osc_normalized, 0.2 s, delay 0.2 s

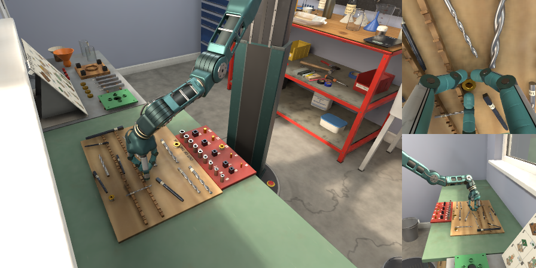R 611 -105 29, -1 0 -100, -31 95 0, 25, tips 0 -12 152, 10 6 153, -34 19 152. Base. Camera 1065 384 657, -69 -41 -60, -52 85 1

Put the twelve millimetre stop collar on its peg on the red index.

[0.000, 0.000, -0.004, 0.000, 0.000, 0.000, 0.65, 0.000, 0.000, 0.000, 0.000, 0.000, 0.000, 0.000, 0.000, 0.000, 0.000, 0.000, 0.000]
